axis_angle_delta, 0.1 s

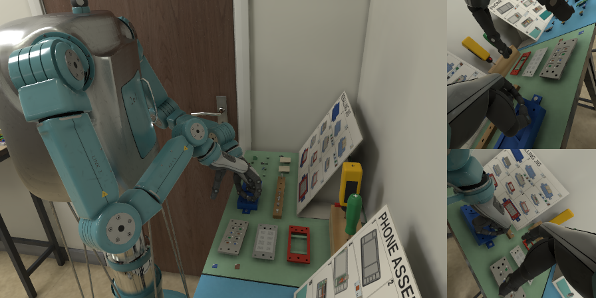R 357 -81 118, 0 0 -100, 100 9 0, 96, tips 15 -12 123, 21 106 124, 4 106 125. L 404 9 26, 6 -6 -100, -71 70 -8, 0, tips 18 -35 106, 19 -54 109, 7 -45 63. Base. Camera 328 -820 624, 1 89 -45, 100 -4 -6

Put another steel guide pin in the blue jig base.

right thumb: 0.0 0.0 0.0
left position: 0.0 0.0 0.0; gripper: 0.5; thumb: 0.0 0.5 0.0; index: -0.1 -0.5 -0.1; middle: 0.0 0.0 0.1
